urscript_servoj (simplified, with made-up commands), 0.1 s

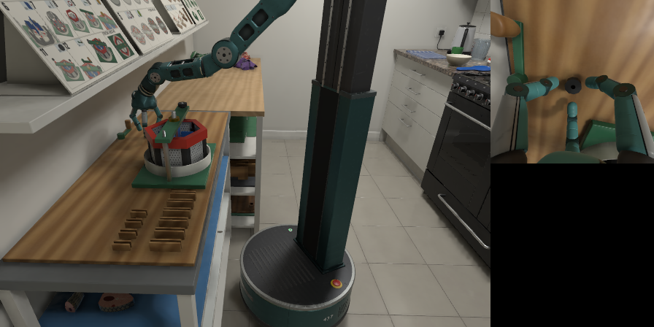R joints 33 37 43 -11 -38 -164, 552 -323 47, 5 -5 -100, -73 68 -6, 50, tips 0 -34 152, 28 16 152, -29 17 152. Torso joints 786. Base. Camera 670 926 527, -35 -81 -47, -92 40 0
servoj([0.5727, 0.6514, 0.7540, -0.2007, -0.6600, -2.8581])
rq_move(169)
set_thumb([0.000, -0.034, 0.152])
set_index([0.028, 0.016, 0.152])
set_middle([-0.029, 0.017, 0.152])
set_torso([0.786])
set_base([0.000, 0.000, 0.0000])

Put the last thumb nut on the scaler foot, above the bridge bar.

servoj([0.5736, 0.6508, 0.7437, -0.1985, -0.6430, -2.8609])
rq_move(170)
set_thumb([0.000, -0.033, 0.152])
set_middle([-0.028, 0.016, 0.152])
set_base([0.000, 0.000, -0.0001])
